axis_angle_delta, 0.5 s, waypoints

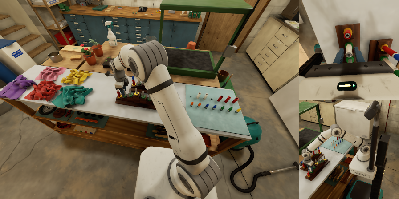R 523 409 103, 0 0 -100, 100 -7 0, 34. Base. Camera -1 159 707, 62 7 -79, 11 -99 0

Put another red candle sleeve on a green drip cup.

position: 0.0 -0.7 4.4
base: 0.0 0.0 0.0
